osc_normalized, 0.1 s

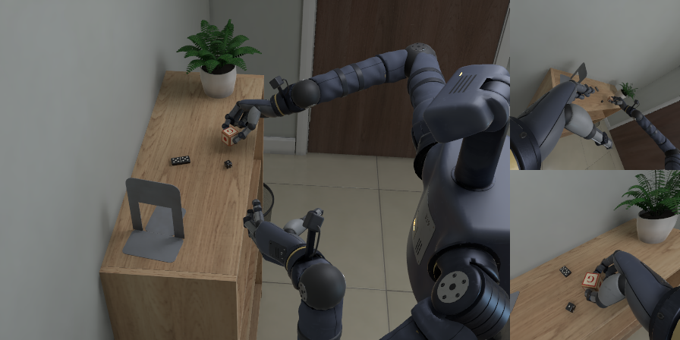R 558 -395 48, 55 55 -63, 71 -71 0, 18, tips 15 23 124, 15 67 125, 6 45 63, -10 43 56, -22 42 51. L 396 89 262, -19 -95 -23, -98 17 11, 96, tips 15 12 123, 21 -106 124, 4 -106 125, -13 -107 122, -28 -104 102. Camera 376 990 1150, 6 -75 -66, -100 -9 0

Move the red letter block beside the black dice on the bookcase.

[0.001, 0.001, -0.050, 0.000, 0.000, 0.000, 0.95, 0.000, 0.000, 0.000, 0.000, 0.000, 0.000, 0.000, 0.000, 0.000, 0.000, 0.000, 0.000, 0.000, 0.000, 0.000, 0.000, 0.000, 0.000, 0.000, 0.000, 0.000, -1.00, 0.000, 0.000, 0.000, 0.000, 0.000, 0.000, 0.000, 0.000, 0.000, 0.000, 0.000, 0.000, 0.000, 0.000, 0.000]
